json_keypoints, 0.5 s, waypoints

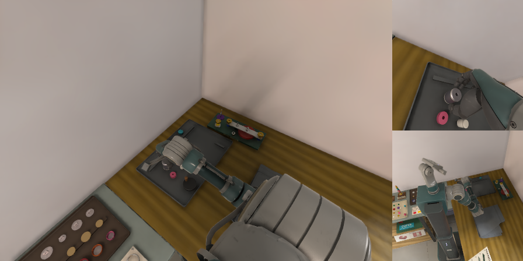R 473 -254 48, 1 -1 -100, 98 -22 1, 43, tips 15 18 124, 23 76 126, 6 76 125, -10 40 66, -21 40 59. Base. Head -46 48. Camera 107 -60 683, 47 -48 -75, -72 -70 0
{"arm": {"points": [472.0, -253.3, 167.8, 442.1, -247.5, 47.5, 503.8, -261.3, 48.1], "thumb": [15.2, 17.7, 124.1], "index": [23.4, 76.1, 125.6], "middle": [6.5, 75.9, 124.9], "ring": [-9.7, 40.2, 66.1], "little": [-21.3, 39.5, 59.5]}, "base": [0.0, 0.0, 0.000], "head": [-0.797, 0.838]}

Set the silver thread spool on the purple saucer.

{"arm": {"points": [472.1, -253.2, 167.0, 447.0, -248.4, 46.8, 499.2, -260.2, 47.3], "thumb": [15.2, 22.7, 124.1], "index": [23.4, 70.1, 124.6], "middle": [6.5, 71.9, 124.9], "ring": [-9.9, 40.2, 65.5], "little": [-20.9, 39.7, 59.7]}, "base": [-0.1, 0.0, 0.000]}
